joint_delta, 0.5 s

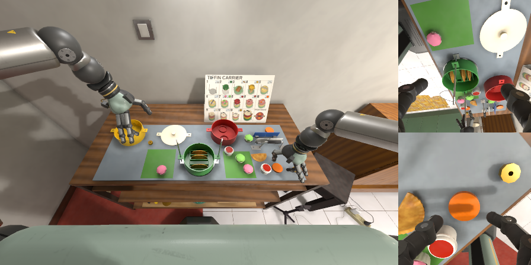R joints 97 72 -120 110 -66 -6 -99, 419 -414 64, 0 1 -100, -71 -71 0, 56, tips 0 -37 145, 23 102 129, 0 36 147, -23 102 129. L joints 121 55 -119 107 -66 31 -50, 508 234 281, -4 -37 -93, 97 -24 6, 95, tips 0 57 145, 23 -102 130, 0 -56 146, -23 -102 129. Torso joints 796. Base. Head 0 52. Camera 130 -1 696, 61 0 -79, 0 -100 0

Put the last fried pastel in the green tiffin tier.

R517436480483514518369536t500480500i500500500m500519500r500500500 L499500499499501499499501t500500500i500500500m500500500r500500500 T501 B500500500 E501500
